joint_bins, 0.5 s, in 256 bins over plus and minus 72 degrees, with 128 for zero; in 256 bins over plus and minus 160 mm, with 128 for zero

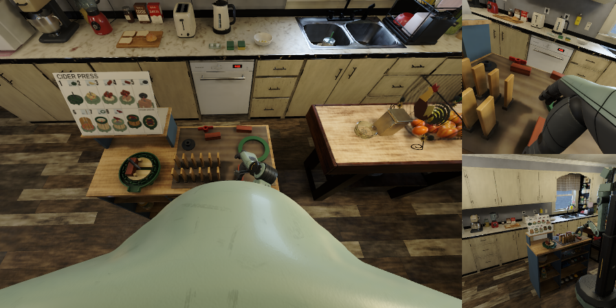R joints 24 -10 114 31 -77 -17, 482 -24 926, -1 34 -94, 100 2 0, 115, tips 20 -11 148, 28 124 150, 5 125 150, -16 125 145. Torso joints 780. Base. Camera 96 2 1743, 50 1 -87, 3 -100 0

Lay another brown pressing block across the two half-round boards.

131 127 121 129 134 125 255 128 128 128 128 128 128 128 128 128 128 128 128 128 128 128 128
